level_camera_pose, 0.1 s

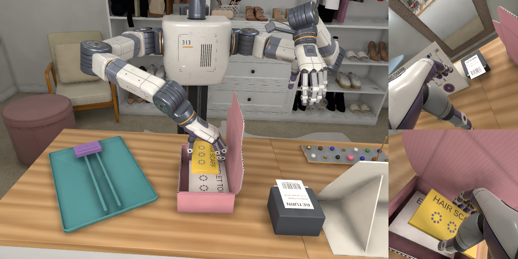R 45 510 709, 0 100 0, 100 0 -1, 75, tips 15 1 125, 21 91 125, 4 91 125, -13 91 121, -28 89 109. L 314 325 767, 0 100 0, -8 0 100, 96, tips 15 12 123, 21 -106 124, 4 -106 125, -13 -107 122, -28 -104 102. Base. Camera 629, 1 51 86, 100 -2 0
R511628427500600500600500499075t500500500i500500500m500500500r500500500l500500500 L579581442500600500492500600096t500500500i500500500m500500500r500500500l500500500 B500500500

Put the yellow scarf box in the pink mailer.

R512636427500600500600500499060t500514500i500493500m500497500r500497500 L578581442
